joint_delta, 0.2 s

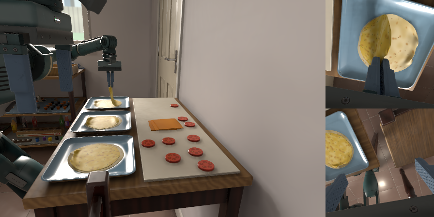R joints 134 60 -106 107 -63 105 -133, 384 -290 232, -1 0 -100, 0 -100 0, 110. L joints 136 89 -121 120 99 -102 -49, 331 398 107, -1 0 -100, -99 -14 1, 3. Torso joints 265. Base. Camera 546 -599 310, 5 95 -31, 100 -4 3

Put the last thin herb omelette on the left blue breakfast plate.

L476563495563462505508497
